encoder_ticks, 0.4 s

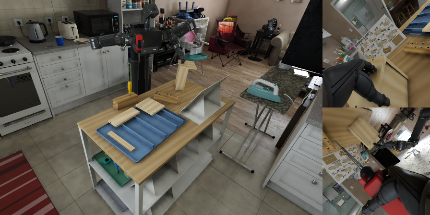R joints 130 95 -109 126 -62 25 70, 489 -288 1216, 100 7 -4, -7 99 -9, 32, tips 13 -3 105, 21 44 100, 4 38 100, -12 40 99, -24 48 90. L joints 127 31 -118 120 75 -74 102, 491 87 1047, 3 1 -100, -98 -21 -3, 71, tips 13 2 105, 17 -81 105, 2 -82 105, -11 -81 102, -24 -82 89. Torso joints 692. Base. Camera 1744 -946 1646, -67 47 -57, 53 84 7
3532,3127,809,3480,1346,2334,2845,32,13,-3,105,21,44,100,4,38,100,-12,40,99,-24,48,90,3495,2396,706,3409,2900,1211,3210,71,13,2,105,17,-81,105,2,-82,105,-11,-81,102,-24,-82,89,692,0,0,2048

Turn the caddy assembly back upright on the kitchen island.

3531,3131,821,3484,1304,2349,2888,17,10,23,108,16,32,93,5,31,95,-9,32,93,-20,42,87,3496,2384,689,3398,2920,1220,3222,70,13,1,105,18,-80,105,3,-79,107,-11,-82,102,-24,-81,89,691,0,0,2048
